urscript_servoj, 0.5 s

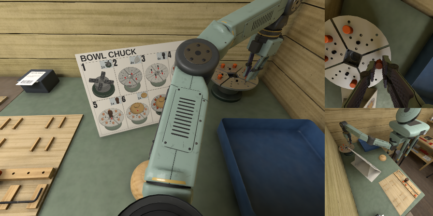R joints 9 113 91 49 72 104 8, 748 -375 1003, 0 0 -100, -93 -36 0, 15. Torso joints 597. Base. Head -2 45. Camera 237 -3 1329, 71 -2 -71, -3 -100 0
servoj([0.1626, 1.9648, 1.5928, 0.8599, 1.2492, 1.8082, 0.1430])
rq_move(223)
set_torso([0.597])
set_base([0.000, 0.000, 0.0000])
set_head([-0.0345, 0.7846])

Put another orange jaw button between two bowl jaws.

servoj([0.1510, 1.9518, 1.5949, 0.8912, 1.2516, 1.7892, 0.1269])
rq_move(239)
set_base([0.000, 0.000, 0.0001])
set_head([-0.0367, 0.7859])
